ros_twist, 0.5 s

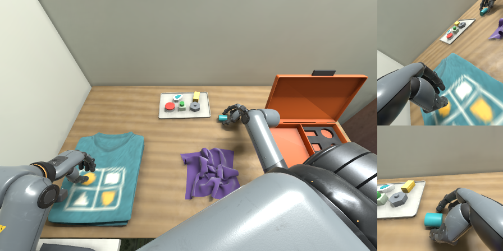R 472 -431 20, 38 51 -77, 72 -68 -10, 28, tips 17 16 123, 26 76 125, 6 44 74, -13 41 65. L 437 165 127, -2 1 -100, -81 58 2, 14, tips 17 -31 124, 25 -62 125, 6 -62 125, -14 -63 121. Base. Camera 114 -35 655, 52 -28 -81, -47 -88 0

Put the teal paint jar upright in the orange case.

right_twist: {linear: {x: 0.005, y: 0.006, z: 0.016}, angular: {x: -0.52, y: 0.36, z: 0.00}}
right_gripper: {position: 0.028}
right_thumb: {thumb_x: 0.000, thumb_y: 0.000, thumb_z: 0.000}
right_index: {index_x: 0.000, index_y: 0.000, index_z: 0.000}
right_middle: {middle_x: 0.000, middle_y: -0.001, middle_z: 0.002}
right_ring: {ring_x: 0.000, ring_y: 0.000, ring_z: 0.000}
left_twist: {linear: {x: 0.000, y: 0.000, z: 0.000}, angular: {x: 0.00, y: 0.00, z: 0.00}}
left_gripper: {position: 0.014}
left_thumb: {thumb_x: 0.000, thumb_y: 0.000, thumb_z: 0.000}
left_index: {index_x: 0.000, index_y: 0.000, index_z: 0.000}
left_middle: {middle_x: 0.000, middle_y: 0.000, middle_z: 0.000}
left_ring: {ring_x: 0.000, ring_y: 0.000, ring_z: 0.000}
cmd_vel: {linear: {x: 0.000, y: 0.000}, angular: {z: 0.000}}
